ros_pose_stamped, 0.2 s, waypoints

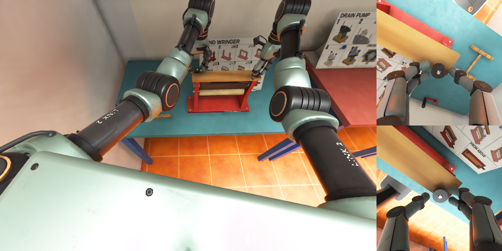R 690 -207 258, 0 0 -100, 80 -60 0, 37, tips 0 -28 146, 12 27 147, -12 26 146. L 664 75 258, -1 0 -100, -61 79 1, 37, tips 0 28 146, 12 -26 147, -12 -27 147. Base. Camera 120 12 692, 48 9 -87, 19 -98 0
right_pose: {position: {x: 0.6897, y: -0.2067, z: 0.2584}, orientation: {x: 0.895, y: 0.445, z: 0.001, w: 0.000}}
right_gripper: {position: 0.0371}
right_thumb: {thumb_x: 0.0000, thumb_y: -0.0278, thumb_z: 0.1460}
right_index: {index_x: 0.0115, index_y: 0.0267, index_z: 0.1468}
right_middle: {middle_x: -0.0115, middle_y: 0.0261, middle_z: 0.1464}
left_pose: {position: {x: 0.6637, y: 0.0745, z: 0.2583}, orientation: {x: 0.321, y: -0.947, z: -0.003, w: 0.002}}
left_gripper: {position: 0.0371}
left_thumb: {thumb_x: 0.0000, thumb_y: 0.0277, thumb_z: 0.1457}
left_index: {index_x: 0.0115, index_y: -0.0264, index_z: 0.1467}
left_middle: {middle_x: -0.0115, middle_y: -0.0267, middle_z: 0.1469}
base: {forward: 0.0000, left: 0.0000, turn_left: 0.000}

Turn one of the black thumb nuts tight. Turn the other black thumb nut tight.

right_pose: {position: {x: 0.6898, y: -0.2075, z: 0.2581}, orientation: {x: 0.764, y: 0.645, z: -0.004, w: -0.002}}
right_gripper: {position: 0.0379}
right_thumb: {thumb_x: 0.0000, thumb_y: -0.0285, thumb_z: 0.1459}
right_index: {index_x: 0.0115, index_y: 0.0268, index_z: 0.1467}
right_middle: {middle_x: -0.0115, middle_y: 0.0262, middle_z: 0.1464}
left_pose: {position: {x: 0.6638, y: 0.0734, z: 0.2583}, orientation: {x: 0.537, y: -0.843, z: -0.003, w: 0.003}}
left_gripper: {position: 0.0377}
left_thumb: {thumb_x: 0.0000, thumb_y: 0.0282, thumb_z: 0.1456}
left_index: {index_x: 0.0115, index_y: -0.0265, index_z: 0.1466}
left_middle: {middle_x: -0.0115, middle_y: -0.0268, middle_z: 0.1469}
base: {forward: 0.0002, left: -0.0002, turn_left: 0.000}
